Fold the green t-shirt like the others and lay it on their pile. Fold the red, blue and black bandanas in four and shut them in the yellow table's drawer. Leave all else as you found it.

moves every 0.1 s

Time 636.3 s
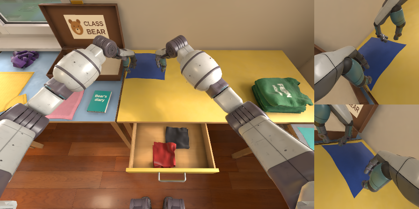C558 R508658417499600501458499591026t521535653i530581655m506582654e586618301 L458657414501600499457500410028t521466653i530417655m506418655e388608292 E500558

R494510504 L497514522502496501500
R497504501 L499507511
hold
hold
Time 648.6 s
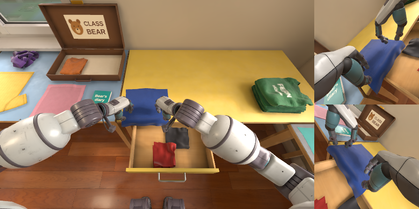C558 R509661330495599509450489586029t521533653i530583655m506583654e623633247 L460661330505599510451511414029t522467654i530417654m506417655e350604236 E500558

R507496487512494508500t500491500i500509500m500509500e529486470 L491495488512506492500t500508500i500492500m500492500
R512495481515493510500t500489500i500510500m500510500 L488494480514507490500t500510500i500490500m500490500
R515496478515493510500t500489500i500510500m500511500 L487496477514507490500t500511500i500490500m500490500
R515498479513494509500t500492500i500507500 L487498479513506491500i500492500m500492500e484473464
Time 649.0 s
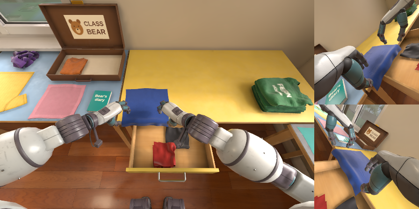C558 R513658324481594527445467577054t521521653i530595655m506596655e635627234 L456659324519594527446533422053t521479654i530405654m506405655e342593223 E500558

R513500482511495508500i500504500 L488500483511505492500t500505500e490481467
R512501484510495507500 L490501484510505492500e496491465
R511502485510496507500 L491502485510504492500
R510502485509497507500 L491502485510504493500
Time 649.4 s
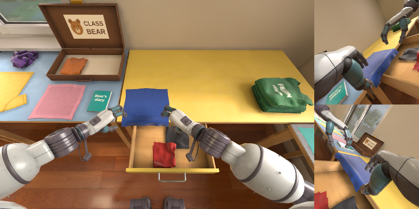C558 R517658318469587538445451568059t521518653i530598655m506598655e644620218 L452658318531587538446549432059t521482654i530402654m506402655e340589208 E500558

R510503485509497508500 L491503485510503493500
R511507485511498509500e494501449 L489507485511502492500
R511513483513500510500e480510435 L488513483512500490500
R509520485512500510500e466519432 L489519485512499490500
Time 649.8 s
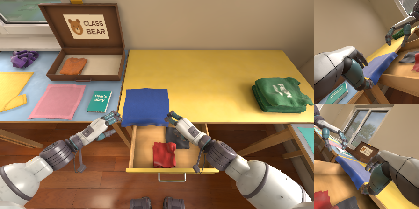C558 R521660312457576550451435558059t521518653i530598655m506598655e642620198 L448661312542576550451565442060t521482654i530402654m506402655e348597186 E500558

R505526490511500508500 L493525491511499491500
R502527498508501506500 L498526499508500493500
R498522503504501503500 L501522504504500496500
R498513504 L502513504
